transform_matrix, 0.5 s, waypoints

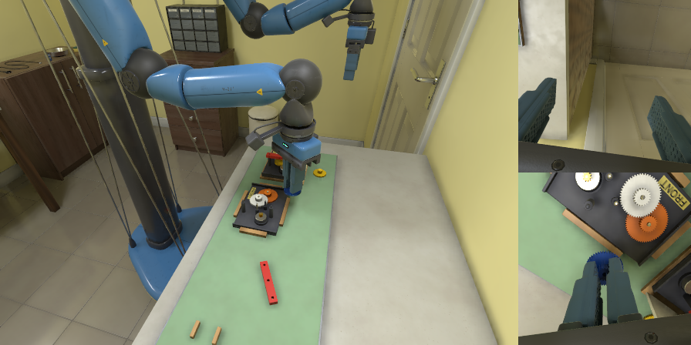R 540 -199 932, 1 0 -100, -82 58 0, 12. L 596 226 1060, 0 0 -100, 0 100 0, 94. Base. Camera 643 -655 1312, -30 74 -60, 93 36 -2
right matrix: -0.576 -0.817 0.006 0.540 -0.817 0.576 0.001 -0.199 -0.005 -0.004 -1.000 0.932; gripper: 0.012
left matrix: -1.000 0.000 -0.002 0.596 0.000 1.000 -0.001 0.226 0.002 -0.001 -1.000 1.060; gripper: 0.094
base: 0.000 0.000 0.000

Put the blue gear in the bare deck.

right matrix: -0.589 -0.808 0.003 0.490 -0.808 0.589 0.003 -0.234 -0.005 -0.001 -1.000 0.934; gripper: 0.005
left matrix: -1.000 0.000 0.000 0.595 0.000 1.000 0.000 0.226 0.000 0.000 -1.000 1.061
